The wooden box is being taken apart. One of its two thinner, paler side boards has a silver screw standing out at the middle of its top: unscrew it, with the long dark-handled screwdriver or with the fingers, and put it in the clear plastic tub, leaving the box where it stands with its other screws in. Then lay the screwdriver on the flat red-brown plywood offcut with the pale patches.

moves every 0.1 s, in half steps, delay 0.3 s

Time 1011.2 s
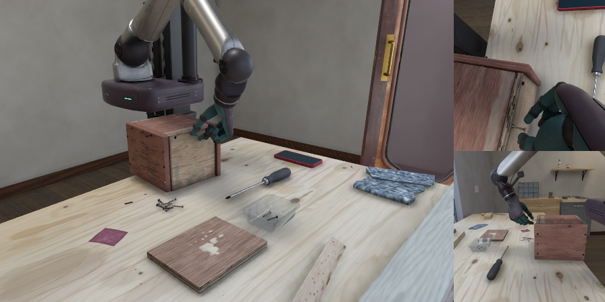C519 R480565476421561510556563554006t514532624i515562625m506544574r490540566l479539560e469463511

hold
R499498501
hold
hold
hold
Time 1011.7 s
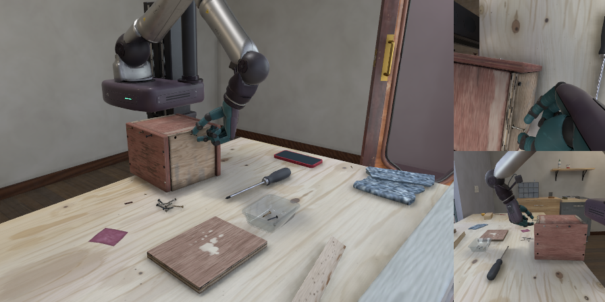C519 R481565476411546501542581541006t514532624i515562625m506544574r490540566l479539560e476465518

hold
R499500501
R497500500
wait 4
R496498501
hold
hold
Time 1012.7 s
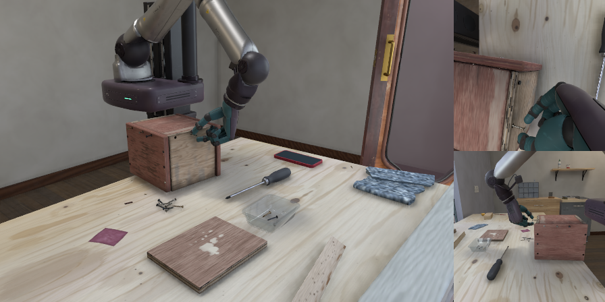C519 R480565476411546500542581541006t514532624i515562625m506544574r490540566l479539560e476465518

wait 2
Rt501503500i501495500
hold
Rt500503500i500495500
Rt500503500i500495500
Ri500495500
Rt500503501i501494500
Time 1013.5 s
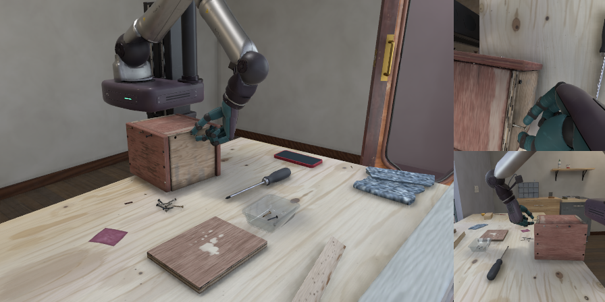C519 R480565476411546500542581541002t515534624i516559626m506544574r490540566l479539560e476465518

Rt500499500i500497499
Rt501504498i501493497m500500499r500500499l500500499
Rt501507497i501492496m500500497r500500497l501500497
hold
Rt500505499i501493498m500500497r500500497l501500497
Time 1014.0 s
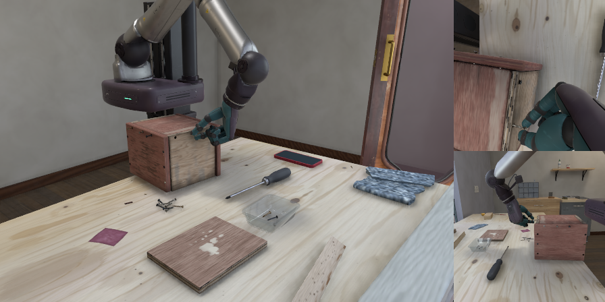C519 R480565476411546500542581541000t515536625i516555626m506544574r490540566l479539560e476465518

Rt500506499m500500497r500500497l500500498
Ri501492498m500500497l500500498
Rm500500497r499500497l500500498
Rt501506498m500500497l500501498
hold
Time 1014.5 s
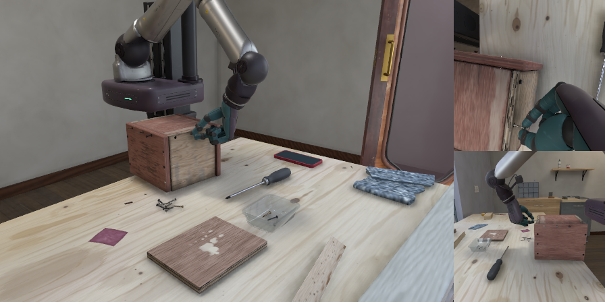C519 R480565476411546500542581541000t515537624i516555626m506544570r491540561l479539556e476465518

R500498500506500495500m500500497r500501498l500501498
R497496500515500484500
R496494498525500471500
R494494497531500466500m500501499r500502499l500501499
R494494497533500465500
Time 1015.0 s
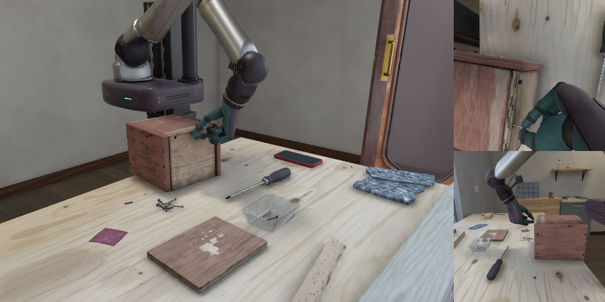C519 R480565476412547501543580542000t515537624i516554626m507544565r490541558l478541553e475465516

R496494496534500466500e458506454
R496494496533500465500
R494496497534500463500
R496496498528500469500
hold
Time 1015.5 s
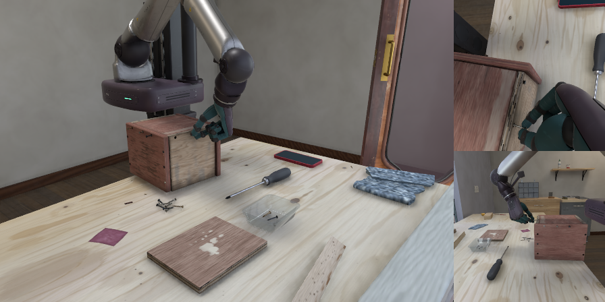C519 R480565476423563512558559556000t516538624i516554626m507545564r490543557l478542552e467463509

hold
hold
hold
R497498500509500492500
R497498500518500484500
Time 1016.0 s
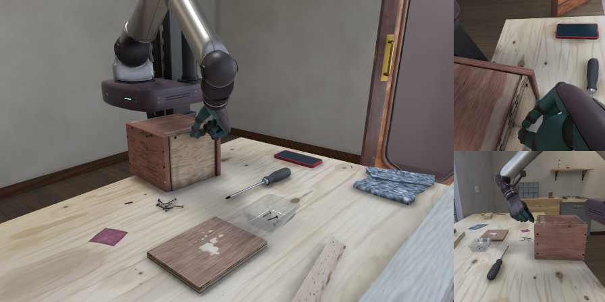C519 R480565475436573524566538565000t516538624i516554626m507545564r490543557l478542552e460465502

R496498498524502476500
R496498498525500474500t499506498
R496498498525500474500
R496498498525500474500
R496498498527500473500e476534465
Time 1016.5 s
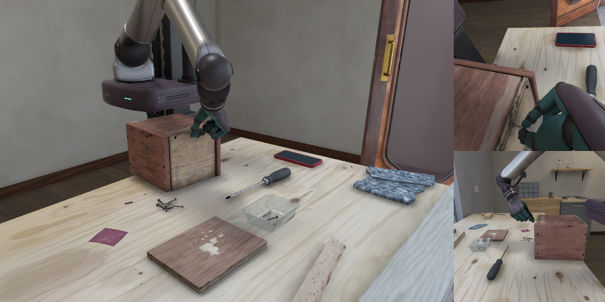C519 R480565475441575530569527567000t516538624i516554626m507545564r490543557l478542552e457466499

R494500500525500474500
R496500501518500481500
hold
hold
hold
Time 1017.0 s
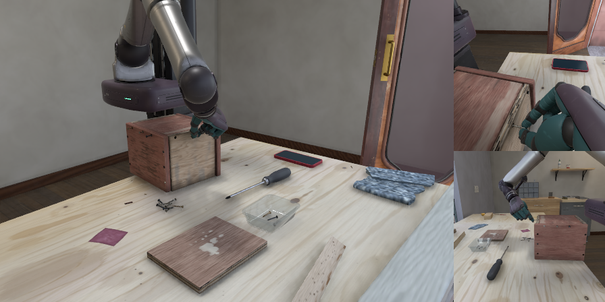C519 R480565475458578545572498570000t515538624i516553626m507545564r490543557l478542552e450473491

R506498495
R512498486
R524500476497502500500
R533502470496504498500
R543504461490514495500
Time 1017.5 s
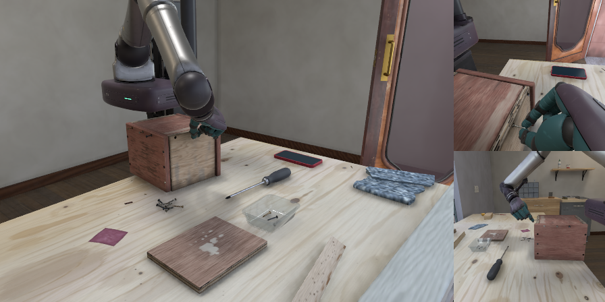C519 R480565475460578547572495570000t515538624i516553626m507545564r490543557l478542552e450475490

R550508454485522492500
R556510446478530490500
R561512442474532489500
R564512439472534487500e504506499
R567512440471534486500e507506499
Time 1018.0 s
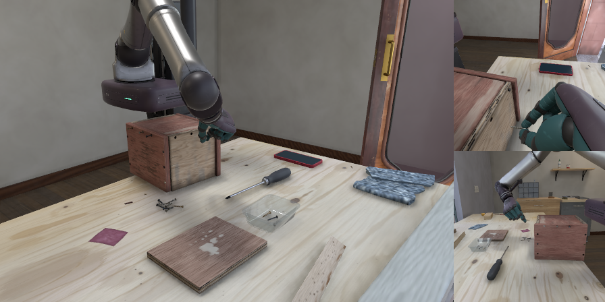C519 R487566468464581546576496565000t515539623i516553626m507545564r490543557l478542552e451479488

R567516440471534486500e510508499
R570520437472534487500
R571528435472534487500
R575536434472532490500
R575546434474530492500
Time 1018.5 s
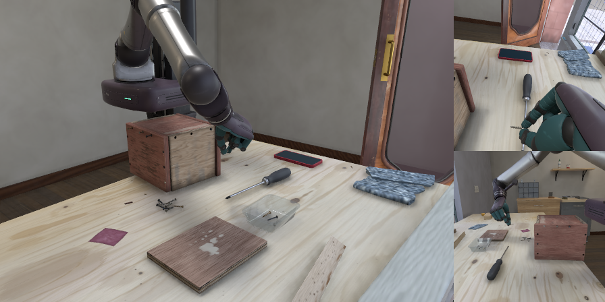C519 R503570453483592535590500543000t515539623i516553626m507545564r490543557l478542552e452481487

R574550436476526495500
R566552442479524495500
R559548449482520498500
R549540461485516498500
R538530471487512498500t502506499
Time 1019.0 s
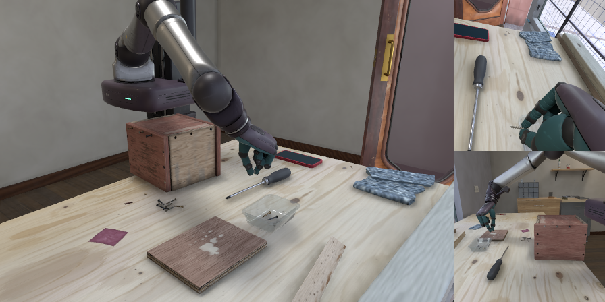C519 R519579438495598520597500523000t514539623i516553626m507545564r490543557l478542552e456491486

R522518483
R510506493496504498500
hold
R500498503
hold
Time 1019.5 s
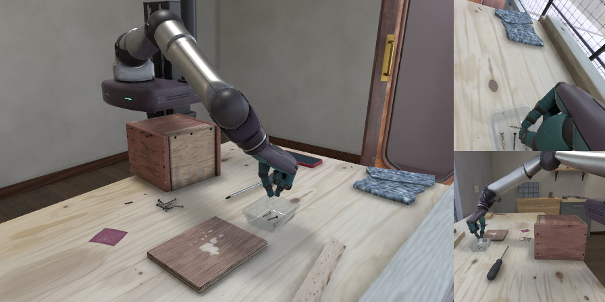C519 R528586430498599512599500513000t515539624i516553626m507545564r490543557l478542552e460499485

R500502503
R498516504
R498534504
R497548503
R499550501
R499544501
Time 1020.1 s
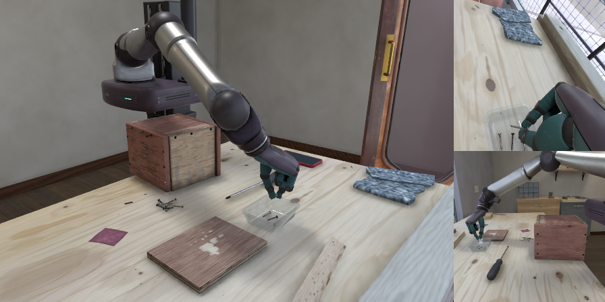C519 R528587429498599512599500512000t515539624i516553626m507545564r490543557l478542552e460500485

R500534503
R498520504
hold
R500500503
hold
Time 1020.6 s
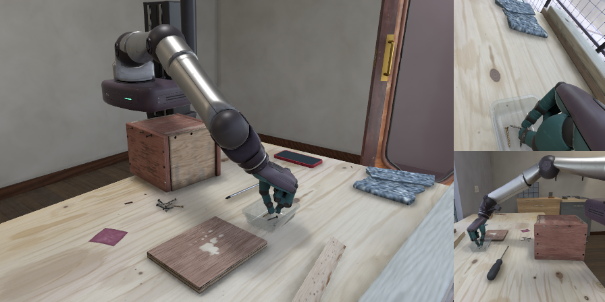C519 R528597429498599512599500513000t515539624i516553626m507545564r490543557l478542552e460508484

hold
hold
hold
hold
Rt501505498i501495498
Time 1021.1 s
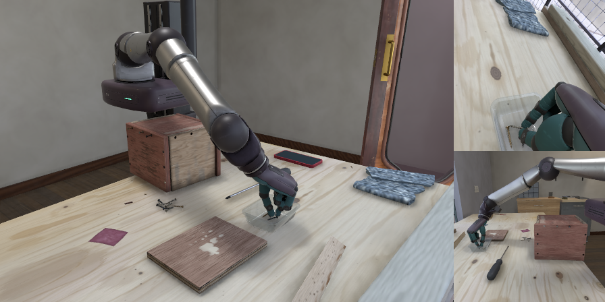C519 R528598429498599512599500513000t515538624i516553626m507545564r490543557l478542552e460509484

Rt500502499i500498499
Rt500499500i500501500
Rt500497500i500503500
Rt500495500i499505500
Rt500493500i499509500m500501503r500500503l500500502
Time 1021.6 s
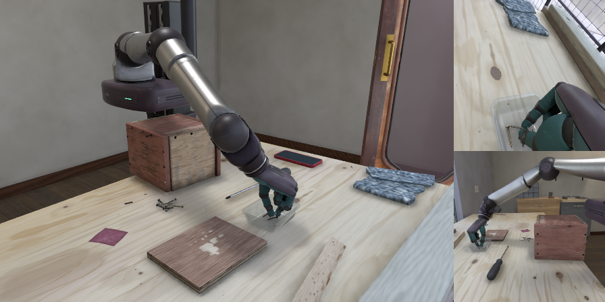C519 R528598429498599512599500513000t515538624i516553625m507545564r490543557l478542552e460509484

Rt500496500i499510500m500499507r500500504l501498505
Ri499506500m500499505r500499504l500499503
Ri500501500m500500503r500500503l501497504
Rm500500502r500497504l501498503
Rr500498504l501499504
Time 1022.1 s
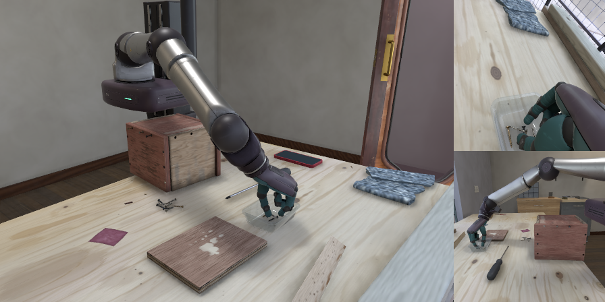C519 R528598429498599512599500513007t515531624i516563625m507544569r490543560l478540555e460509484

Rm500500502l500500502
Rm500500502r500500502
hold
Rl500501500
Rm499499501
R498498504
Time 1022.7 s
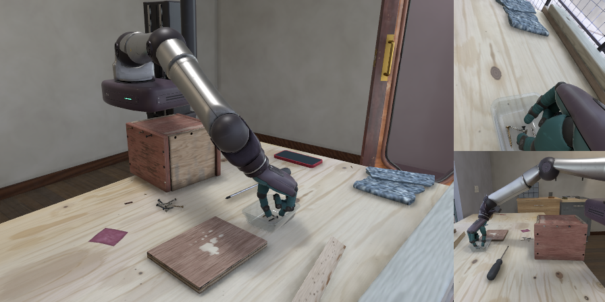C519 R528598429498599512599500513007t515531624i516562625m506544573r490540566l478539559e460509484

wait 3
R500474503
R500450503
R500424503e505446512
R498414504e506442513
R500414506e504444513
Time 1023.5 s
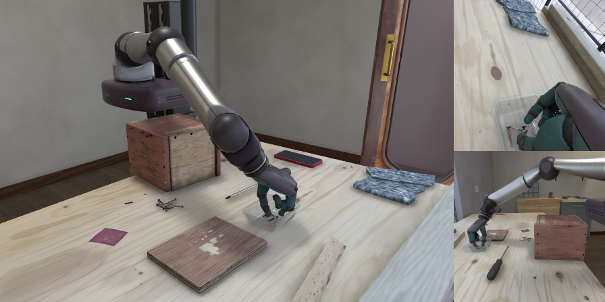C519 R528596429498599512599500513006t515531624i516562625m506543574r490540566l478539559e460506484

R500422503
R498448504
hold
hold
hold
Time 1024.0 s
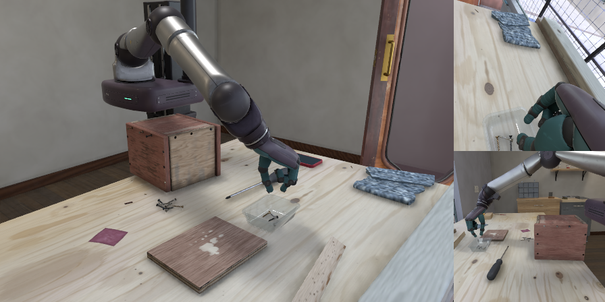C519 R528581430498599512599500512006t515531624i516562625m506543574r490540566l478539559e460495486

hold
Rt500496502i499506502m500500505r500500501
Rt499483503i499520503m499504521r500498512l501498506
Rt500468501i500531501m498525542r498512541l501500525
Rt500463497i504531498m499548543r497539553l497523546
Rt501472496i503523496m499557528r496565540l492558539
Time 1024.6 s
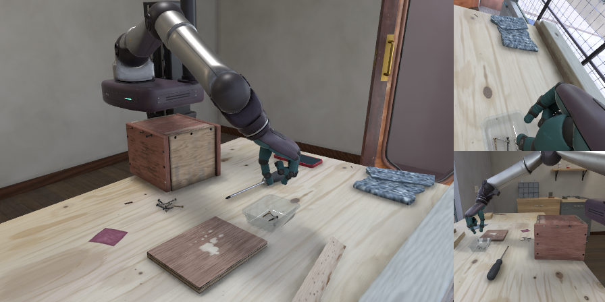C519 R528578430498599512599500513011t515529625i515566626m506543577r490540567l478539559e460493487

Ri502514497r499548516l492562517
Ri503506499m500520501r501525500l497538498
Ri503502500r501512498l500515494
R500496506500502500500t500505502i502492502m500494500r500499498l501496502
R503494521497510500500t500512501i501488501m500488499r500491499l500491504
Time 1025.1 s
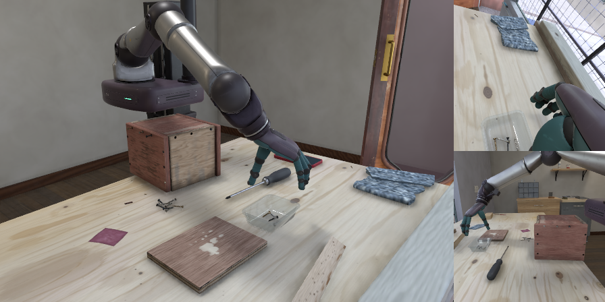C519 R528578430498599512599500513096t515488623i518605624m504603626r487597624l472595607e460494487

R509490543497520500500i500487500
R515486567494530500500t500512500i500490499m500488500r500488500l500489502
R517486584494536500500i500489500m500487501r500488500l500492501
R519488596494540500500t499506498i500494500m500488500r500490500l500495500
R516490598496542501500t500510500i500494500m500495500l500498500
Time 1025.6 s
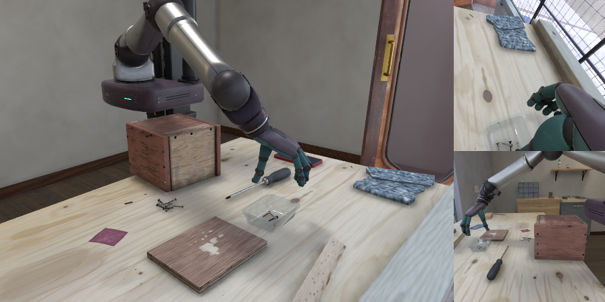C519 R529577433499599511600500506079t515499626i521591625m504594625r488593621l472591608e460488489

R515490597494544503500t500506500i500496500m500497500
R515492597494544503500t500505500
R514494598494544503500t500502500
R511498595494544503500t500507500i500496500m500497500
R508500595494544503500t500502500i500499500m500499500
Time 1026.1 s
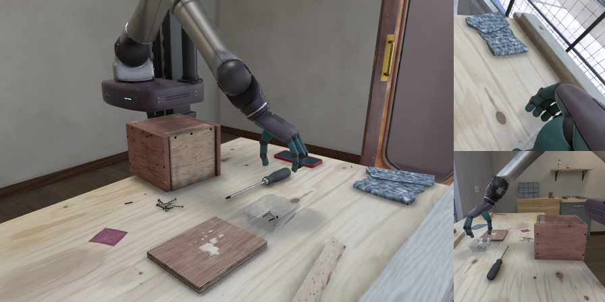C519 R533575452502600507597500475056t515511624i521581625m504582625r488581622l472583609e460467500

R508502595494544503500i500501500
R507504594496542504500i500502500m500501500
R506508589496542504500t500499500
R505518580496536504500e567496607
R503530565494530503500e550508570
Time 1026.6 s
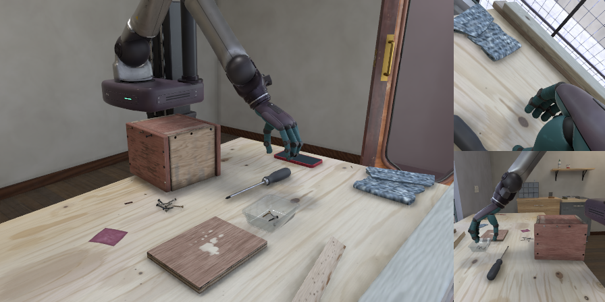C519 R536575472502600503584500445050t515514624i521580625m504580625r488581622l472583609e464456515

R498542540497520503500e529520511
R496546520e514526474
R497534506e504522466
Re501512480
hold
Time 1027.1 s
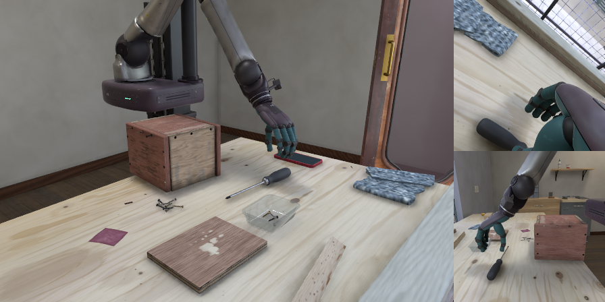C519 R537582487500600500569500427051t515514624i521580625m504580625r488581622l472583609e475456530

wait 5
R497500500
hold
hold
hold
R499522501
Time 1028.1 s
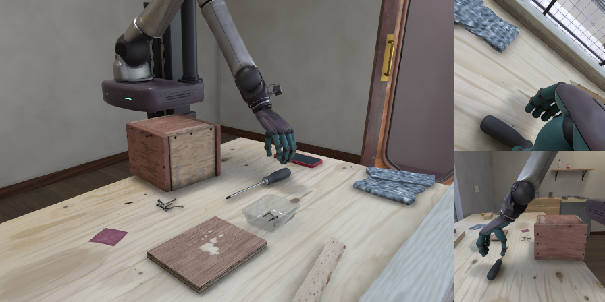C519 R537584487499600500569500427051t515514624i521580625m504580625r488581622l472583609e475457528

R499544501
R499562501
R497564500500500497500
R497558503
R497546503
R499528501
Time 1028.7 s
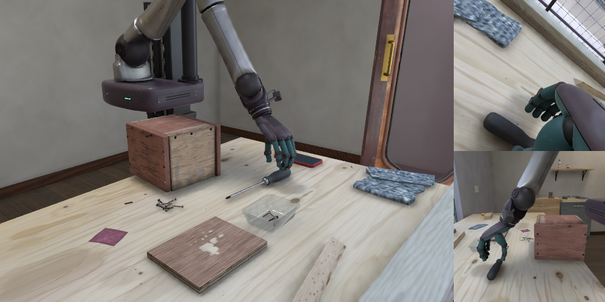C519 R537591487499600500569501427051t515514624i521580625m504580625r488581622l472583609e476463520

hold
hold
hold
Rt500505500i500495500m500495500r500495500l500495500
hold
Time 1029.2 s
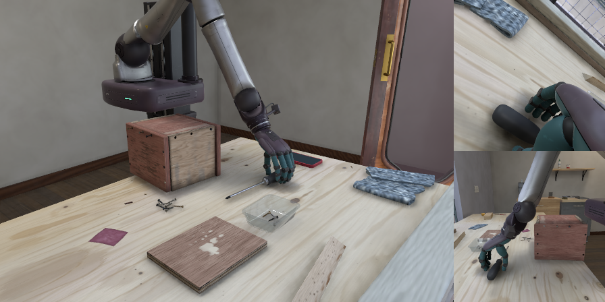C519 R537599487500600500569500427051t515514624i521580625m504580625r488581622l472583609e476468515

Ri500495500m500495500r500495500l500495500
Rt500504500i500495500m500495500r500495500l500495500
Rt500504500i500495500m500495500r500495500l500495500
Ri500495500m500495500r500495500l500495500
Rt500504500i500495500m500495500r500495500l500495500
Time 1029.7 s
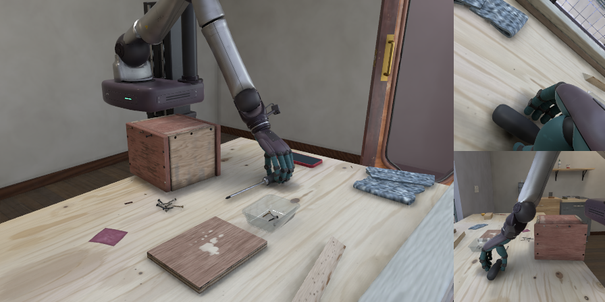C519 R537599487500600500569500427040t515519624i521574625m504574625r488575622l472577609e476468515

Rt500504500i500495500m500495500r500495500l500495500
Rt500504500i500495500m500495500r500495500l500495500
Rt500499500i500499500m500495500r500495500l500495500
Rt500507499i500496499m500498499r500494500l500494500
Rt502522494i500489497m500495498
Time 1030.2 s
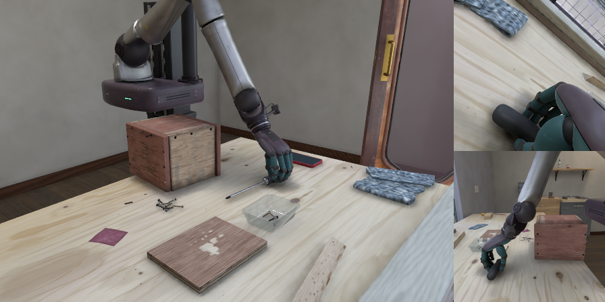C519 R537599487500600500569500427029t515523624i521567626m504567626r488567622l472569609e476468515

Rt503535487i499483494m500492496
Rt504537485i499481493m500490496r500495498
Rt503536485i499479492m501488495r500494498l500499500
hold
hold
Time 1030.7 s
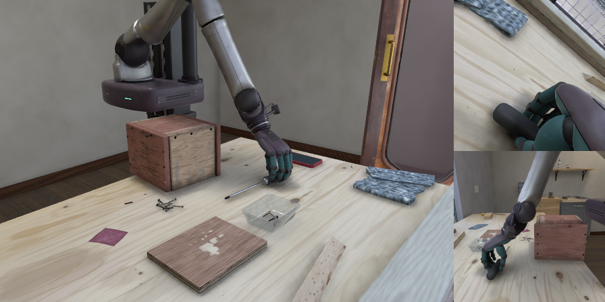C519 R537599487500600500569500427025t516526624i521566625m504566625r488562622l472563609e476468515

Rt502536485
hold
Ri499480493m500490496
R499496501
R497472500
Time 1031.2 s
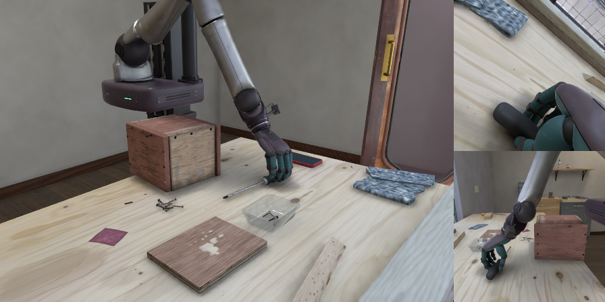C519 R537599487500600500569500427024t517526624i521565625m505564625r487561621l472562609e476468515

R495442494
R490408480
R481394464499500501500
R469398439
R460414420499500501500
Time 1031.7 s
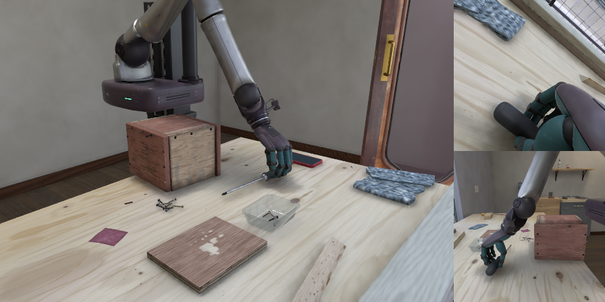C519 R536591486500600500569500427024t517526624i520565625m504564625r487560621l472562609e474462519

R452442400499500501500
R447468388497500503500t501536485
R442490383
R442498380497500503500
R441500381
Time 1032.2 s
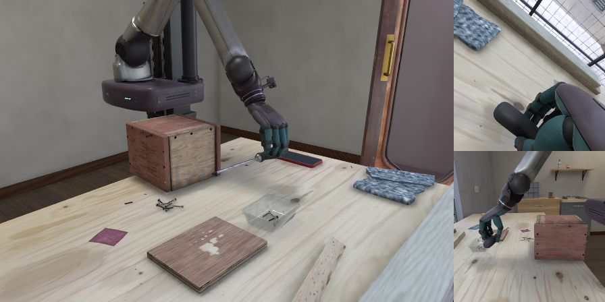C519 R530576471500600499569500427024t517526624i520565625m504564625r487560621l472562609e471453527

R442498380497500503500e486530446
R441498381t500536485m500490497r501496499e491534449
R443496381497500503500e495538450
R443498381e493542447
R443498381496500501500e491548446
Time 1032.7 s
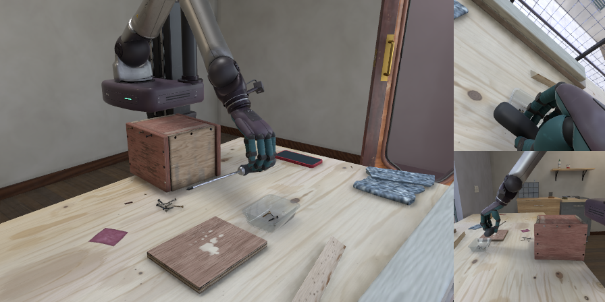C519 R518575445498600498569500427024t516526624i520565625m504564625r487560621l472562609e466457515

R443506384
R446518387496500501500
R452542400
R460566417
R473578443499500501500
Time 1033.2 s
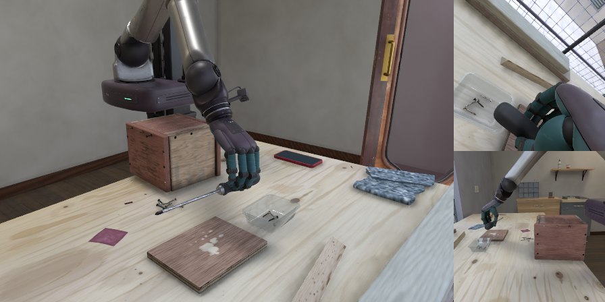C519 R505576417496600496569500427024t516526624i520565625m503564625r488560621l472562609e463468502

R482578465
R491564484
R496548496e501540483
R500526503t500536485m501490496
hold
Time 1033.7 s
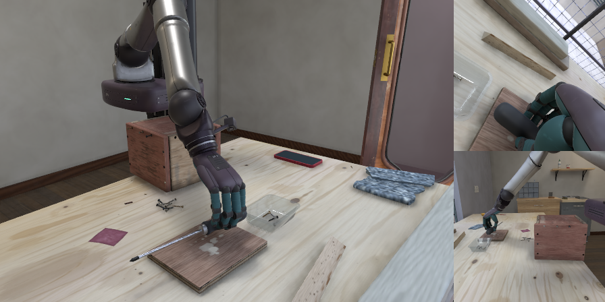C519 R499590404495600496569500428024t516526624i520565625m503564625r488560621l472562609e461482492

hold
hold
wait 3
R501498504
hold
hold
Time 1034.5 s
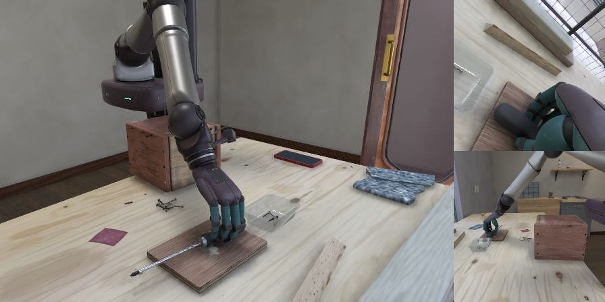C519 R499595404495600495569500427024t515526624i520565625m503564625r488561622l472562609e460486489

Rt499519494i501490497m501495498r500497499
Rt501500500i500499500m500499500r500499500
Rt500498500i500502500m500502500r500502500l500502500
Rt500497500i499505500m500504500r500504500l500505500
Rt500492499i500511500m500510499r500511500l499514500
Rt500490499i500513500m500512499r500516500l499516500
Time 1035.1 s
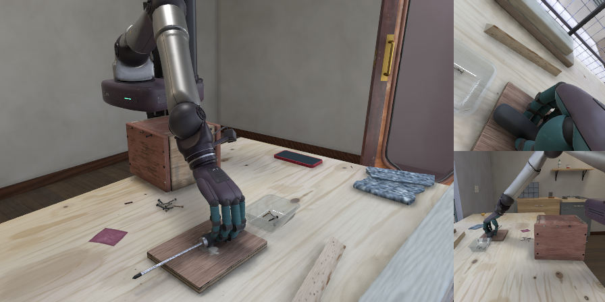C519 R499595404495600495569500428027t515523624i520565625m504565626r487561622l472562609e460486490

Rt500494500i501507500m500508500r500511500l501512500
Rt500499500r500506500
Rr500502500
hold
hold
